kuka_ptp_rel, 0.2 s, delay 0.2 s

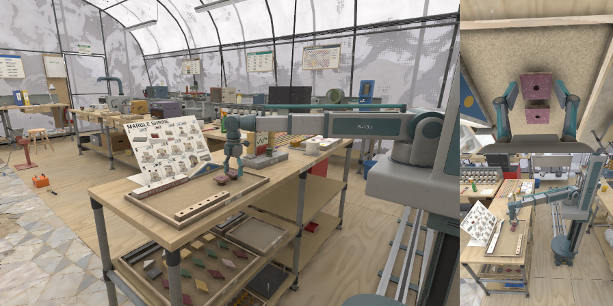R joints -24 88 112 112 0 -88 -67, 675 277 905, 0 0 -100, -100 -2 0, 68. Torso joints 661. Base. Camera -16 1086 1294, 64 -72 -27, -75 -66 0

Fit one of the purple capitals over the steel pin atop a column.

PTP_REL {A1 0.00, A2 -0.06, A3 0.0, A4 0.0, A5 0.00, A6 0.05, A7 0.00}
